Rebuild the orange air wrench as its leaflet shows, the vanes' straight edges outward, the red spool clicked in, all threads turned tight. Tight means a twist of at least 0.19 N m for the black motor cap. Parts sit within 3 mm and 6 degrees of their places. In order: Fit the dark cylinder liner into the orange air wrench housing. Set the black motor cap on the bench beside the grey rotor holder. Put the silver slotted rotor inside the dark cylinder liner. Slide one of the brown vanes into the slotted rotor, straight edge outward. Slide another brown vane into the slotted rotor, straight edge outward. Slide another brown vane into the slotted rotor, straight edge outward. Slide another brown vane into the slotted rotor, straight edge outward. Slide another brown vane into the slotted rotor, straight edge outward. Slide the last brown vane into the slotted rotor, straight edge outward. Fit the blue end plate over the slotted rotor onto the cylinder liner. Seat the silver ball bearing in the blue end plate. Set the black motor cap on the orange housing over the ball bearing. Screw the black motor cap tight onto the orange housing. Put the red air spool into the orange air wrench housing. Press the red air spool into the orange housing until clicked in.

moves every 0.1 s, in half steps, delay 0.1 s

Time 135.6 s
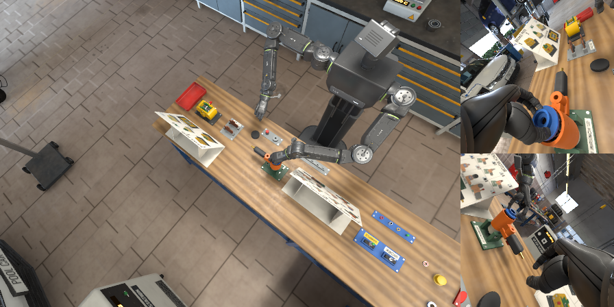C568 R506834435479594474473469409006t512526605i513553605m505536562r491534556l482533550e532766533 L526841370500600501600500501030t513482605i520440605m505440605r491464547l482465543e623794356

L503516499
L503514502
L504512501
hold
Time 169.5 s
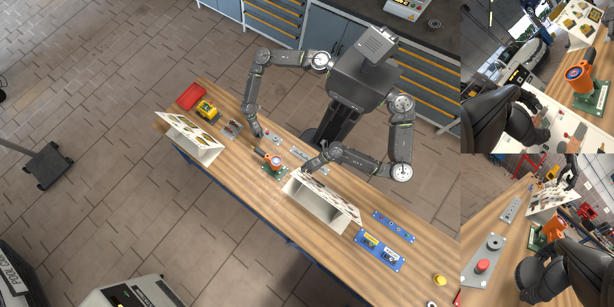C568 R502854418500600499555500416053t513505605i520571605m505570605r492534548l482534543e512776496 L570827347489599490591514538034t512484604i520438606m506438605r491466555l482467550e671793333

R541442422500452500500r499501499l500501500 L634494441493494507500
R542448420500452500500 L635498440491496506500
R543452419500452500500 L634500441491496506500
R545460417500452500500 L632504440491496506500
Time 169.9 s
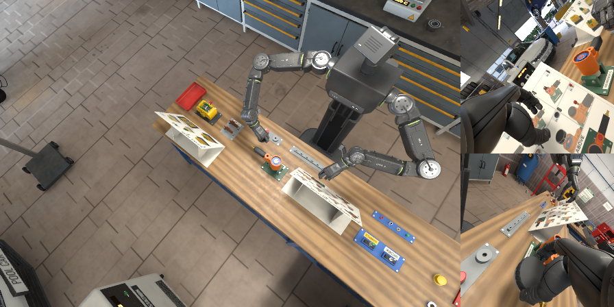C568 R508845407500600499573500432053t513505605i520571605m505570605r491535547l482534543e510776487 L589826339485598486590519540034t512484604i520438606m506438605r491466555l482467550e690787335

R546462415500452500500 L631508442491496506500
R545468412500452500500 L631512442491496506500
R548470412500452500500e506496377 L628516443490496508500
R548476412500452500500e514488373 L624522445490496508500
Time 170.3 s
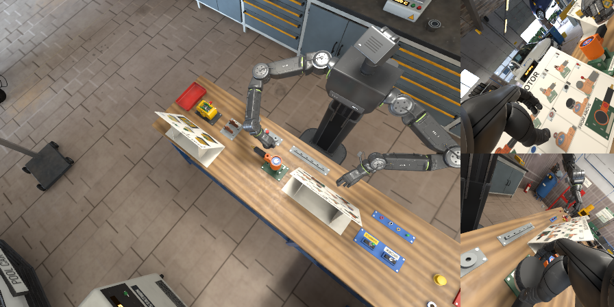C568 R516839391500600500591500458053t513505605i520571605m505570605r491535547l482535543e509777466 L612827327481596480588525541034t512484604i520438606m506438605r491466555l482467550e716770347

R548482412499452502500e521476366 L616526449491496506500
R546490415499454502500e530474369 L598526459492496505500
R541500422499458502500e538476375 L575522470
R530512443499466502500e538482398 L544514483
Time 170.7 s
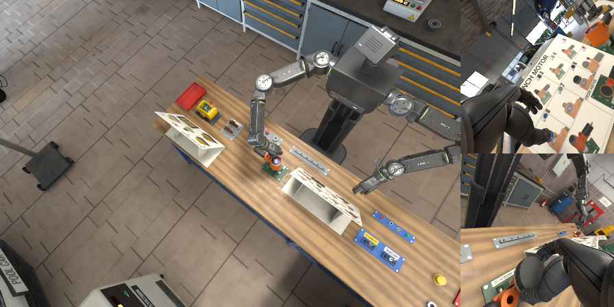C568 R523836376500600500599500484053t513505605i520571605m505570605r491535547l482535543e513774445 L630831318478594475585531542034t512484604i520438606m506438605r491466555l482467550e724759354

R517522466499478502500e530492429
R507520485499488502500e520498463 L508502503
Re510500478
hold
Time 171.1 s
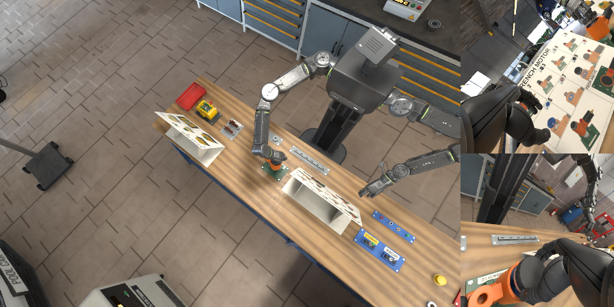C568 R526840369500600500600500497053t513505605i520571605m505570605r491535547l482535543e517772436 L634833316478594474585531542034t512484604i520438606m506438605r491466555l482467550e725758356

hold
hold
hold
hold
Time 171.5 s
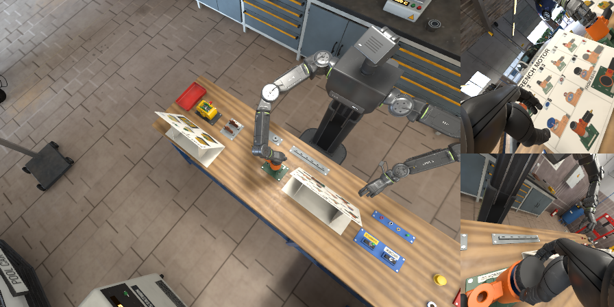C568 R526840369500600500600500497053t513505605i520571605m505570605r491535547l482535543e517772436 L634833317478594474585531542034t512484604i520438606m506438605r491466555l482467550e725758356

R499498504
R497498508 L497500505
R496498509 L496500507
hold
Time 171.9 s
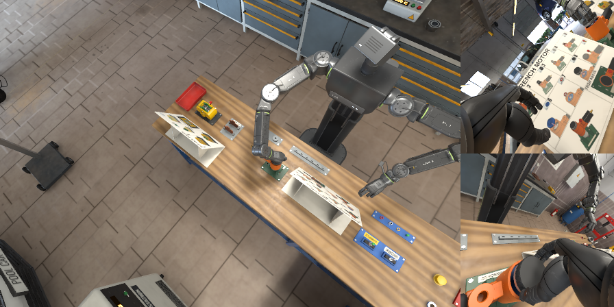C568 R526840370500600500600500497053t513505605i520571605m505570605r491535547l482535543e517772436 L634833317478594474585531542034t512484604i520438606m506438605r491466555l482467550e724759355

hold
hold
R501500503 L502498504
R502508501501500498500
R503514499
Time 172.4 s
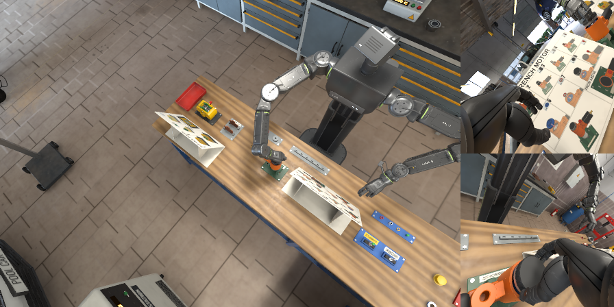C568 R526840370500600500600500497053t513505605i520571605m505570605r491535547l482535543e517772436 L634833317478594474585531542034t512484604i520438606m506438605r491466555l482467550e724759355

R503518499
R502516501
R501512503
hold
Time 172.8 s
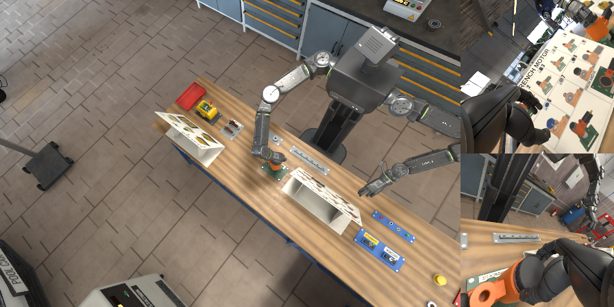C568 R526843370500600500600500497053t513505605i520571605m505570605r491535547l482535543e518774435 L634833317478594474585531542034t512484604i520438606m506438605r491466555l482467550e724759355

hold
hold
R501500503500504500500t501521498r500501500
R501500503500510500500t501522497i499490499
R501500503500530500500
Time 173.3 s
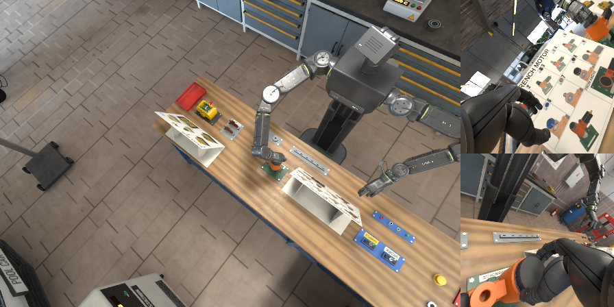C568 R526843370500600500600500495053t513505605i520570605m505570605r491536547l482535543e518774435 L634833317478594474585531542034t512484604i520438606m506438605r491466555l482467550e724759355

R501500503500554500500m500490498
R501500503500588500500e465482575
R499500504500618500500
R499500504500636500500e464448584
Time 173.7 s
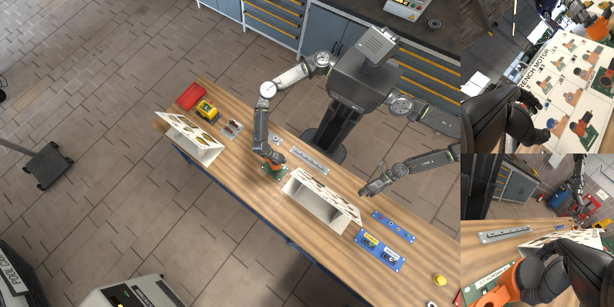C568 R526843369499600501589501455053t512505604i520570605m505570605r491536547l482535543e513772445 L634833317478594474585531542034t512484604i520438606m506438605r491466555l482467550e724759355

R499500504500638500500
R502500504498610499500
R502500504497576498500
R502500504497548498500e509438479
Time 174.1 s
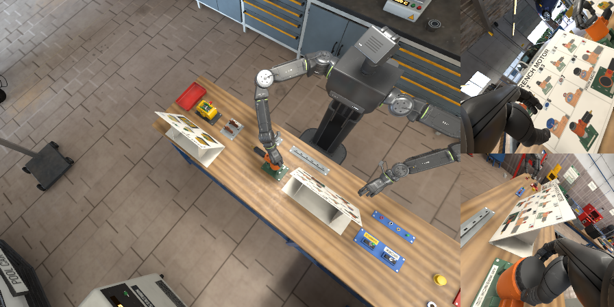C568 R526843369500600501543501410053t511505604i520571605m505571605r491536547l482535543e510761452 L634833317478594474585531542034t512484604i520438606m506438605r491466555l482467550e724759355

R502500504498536499500t504522498
R499500504502534501500e522432455
R501500506502532501500e526438453
R503500507502532501500e520456465
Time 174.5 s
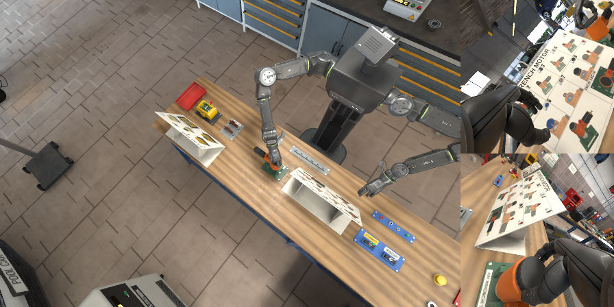C568 R526843369501600500525500403053t511505604i520571605m505571605r491536547l482535543e512753449 L634833317478594474585531542034t512484604i520438606m506438605r491466555l482467550e724759355

R506500506500530500500t505522498e505488492
R506502506500534500500e484534528
R506502506502564501500e471586552
R501502506502600501500t508521498e473608549
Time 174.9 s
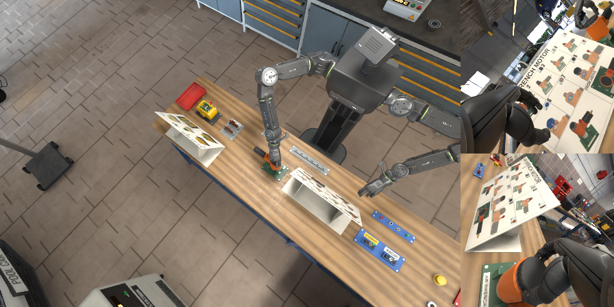C568 R526844369501600501508501400053t509506604i519571605m505571605r491536547l482535543e513749447 L634833317478594474585531542034t512484604i520438606m506438605r491466555l482467550e724759355

R499500504501632503500
R498500503499646504500t505520498e507574471
R501500503499650504500t501520498e525542425
R503500502501648503500e540510395
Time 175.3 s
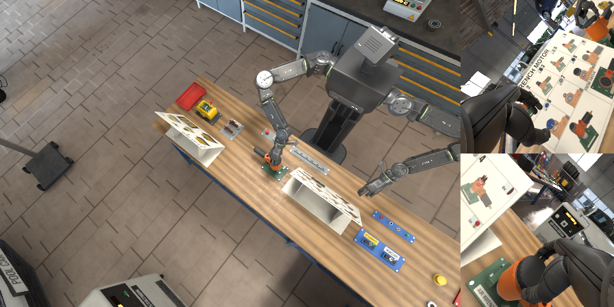C568 R526844370502600501433502426053t511507604i520572605m505572605r491536547l482535543e511765448 L634833317478594474585531542034t512484604i520438606m506438605r491466555l482467550e725759355

R505500503501648503500e555480371
R504500505502644504500e576450361
R504500505502620504500e575444382
R502500504502588504500t501515499i499490500m500489499e565452411
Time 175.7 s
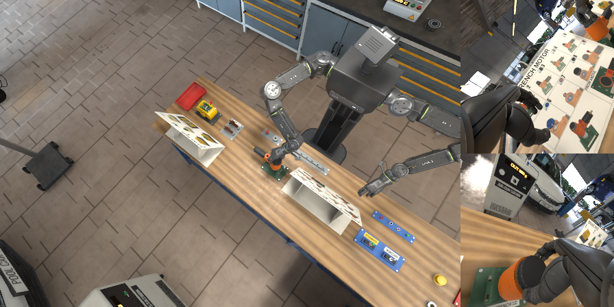C568 R526844369501600500400501496053t510508604i520573605m505573605r491536547l482535543e521760429 L634833317478594474585531542034t512484604i520438606m506438605r491466555l482467550e724759355

Rt500506500i500496500m500496500e544466447
R499500504502516501500t500499500i499500500m499500500
R498500506500480500500t500499500i499501500m500501500e509472494
R498500506500448500500t500498500i499501500m500501500
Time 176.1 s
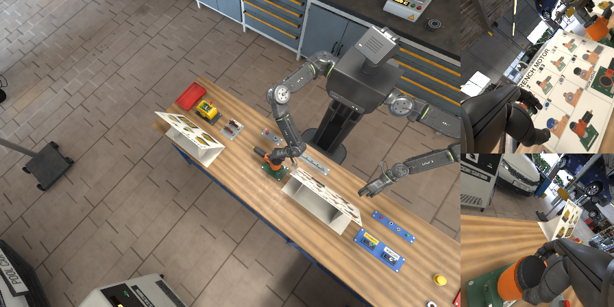C568 R526844369500600500401500513056t510506604i520574605m505575605r491536547l482535543e526755423 L634833317478594474585531542034t512484604i520438606m506438605r491466555l482467550e725759355

R499498504500412500500t500498500i500502500m500502500
R499500504501384498500t500494500i500505500m500505500r500500501l500500501e444502578
R499498504501366498500t501494500i500504500m500504500e425530616
R499500504498358499500t502496500i500502500m500501500r500498505l500499504e417560642
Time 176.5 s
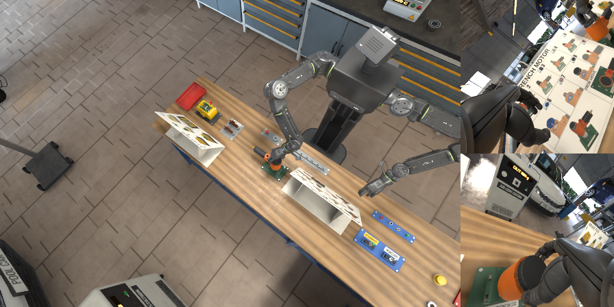C568 R526844370501600501410502457065t510501604i520579605m505579605r491536548l482535544e519753432 L634833317478594474585531542034t512484604i520438606m506438605r491466555l482467550e724759355

R497498505497354501500t502499500r500499503l500499503e433560640
R495496504494356501500i500499500m500499500e454544615
R495496504494376501500t501501500r500500502l501499503e474520581
R496496502496402499500e489494538
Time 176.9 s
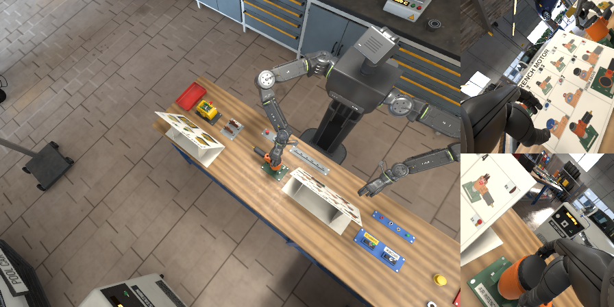C568 R526844370501600502460502409066t512500604i520578605m505578605r491535551l482534547e511760448 L634833317478594474585531542034t512484604i520438606m506438605r491466555l482467550e725759355

R499498502496422499500
R502498501498430499500r500500502l500500502e515442467
R499498502498438499500l500500501e521438454
R497496498497448501500
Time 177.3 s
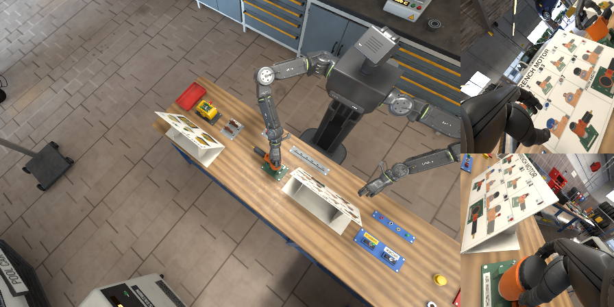C568 R527844370501600502506501400065t512501604i520578605m505578605r492534554l482533550e510756452 L634833317478594474585531542034t512484604i520438606m506438605r491466555l482467550e724759355

R494494498497456501500r500500501
R497496501497458501500
R498496506498456499500
R498498506498456499500
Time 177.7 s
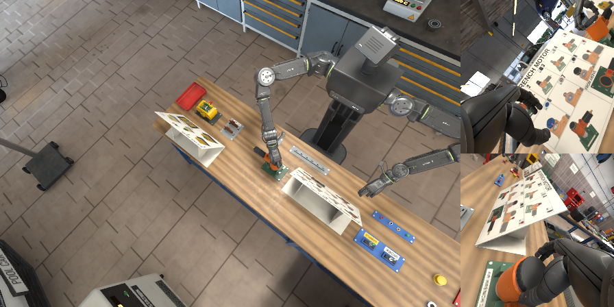C568 R526844370500600501535501406065t512501604i520578605m505578605r492534555l482533550e510760453 L634833317478594474585531542034t512484604i520438606m506438605r491466555l482467550e725759355

R499498504498456499500
R501500503500438500500e504556493
R502500501500406500500
R502500501498376499500e526556434
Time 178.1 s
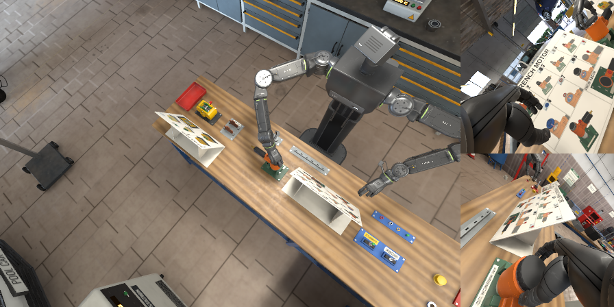C568 R526844370499600501564501423065t512501604i520578605m505578605r492534555l482533550e510769453 L634833317478594474585531542034t512484604i520438606m506438605r491466555l482467550e724759355

R502498501497360498500i500498500m500499500
R503498502497374498500t500505500i500493500m500495500
R503496502498402499500
R503498502500442500500t500505500i500494500m500495500
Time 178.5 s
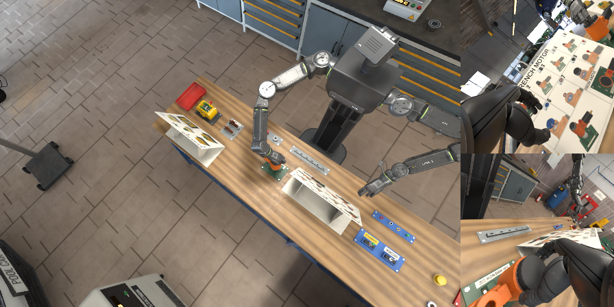C568 R526844370501600500599499483057t512504604i520573605m505574605r492534555l482533550e516776440 L634833317478594474585531542034t512484604i520438606m506438605r491466555l482467550e724759355

R501498503502476501500t500501500i500499500m500495500
R499498504502510501500t500499500m500495500e499492502
R499500504502538501500t500502500i500498500m500499500
R498500503501574503500t501511500i500494500m500497500r500500499l500500499
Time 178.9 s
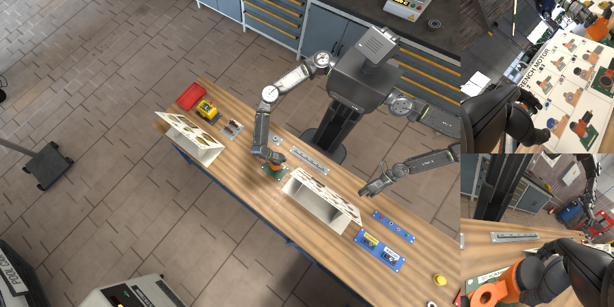C568 R526844370501600500599499487056t512503604i520572605m505571605r492534555l482533550e517776438 L634833317478594474585531542034t512484604i520438606m506438605r491466555l482467550e725759355

R497500505501606503500t502520499i499491500m500493499r500500498l500500498e461476589
R497498505499632502500t502524498i499489500m500490499l501500498
R498500506500644500500t502522498m500490498r500500498l501500498e468436582
R501498506497628498500i499486499m500488498r500500498l501500498
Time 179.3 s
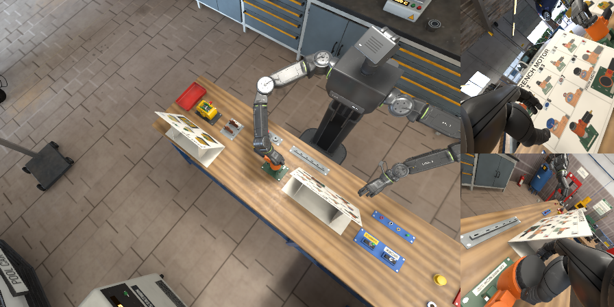C568 R526844370498600501578502437053t512507605i520572605m505572605r492534553l482533548e512773448 L634833317478594474585531542034t512484604i520438606m506438605r491466555l482467550e725759355

R502498504497596498500r500500498
R503498502497566498500r500500498l500500498e504426486
R503500502498550499500
R501498506498544499500t504522497r500500498l500500498e522418452
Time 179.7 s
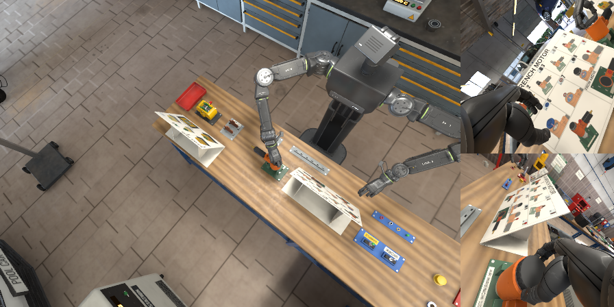C568 R526844369500600501533501406052t512506605i521571605m505571605r492534551l482533546e510761453 L634833317478594474585531542034t512484604i520438606m506438605r491466555l482467550e724759355

R503498507500542500500
R506500506501544498500e500498500
R506502506501568498500i498487499r500501498l500501499e482562538
R501500506500602500500e482594543 Le497502498
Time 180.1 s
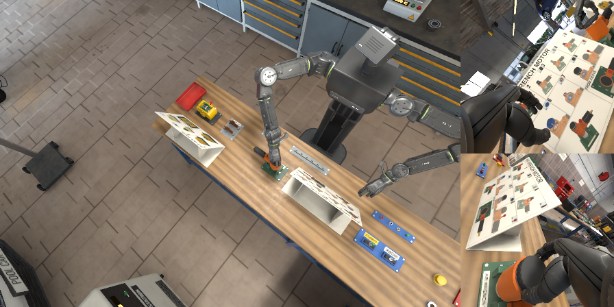C568 R526844370500600501509501400053t510506604i520571605m505571605r492534549l482533544e512752448 L634833317478594474585531542034t512484604i520438606m506438605r491466555l482467550e724759355

R498498506499630502500t507522498l500501499
R498498503498646503500e506576476
R501498503499650502500e522546433
R503500502499650502500e538504394 Le503508499
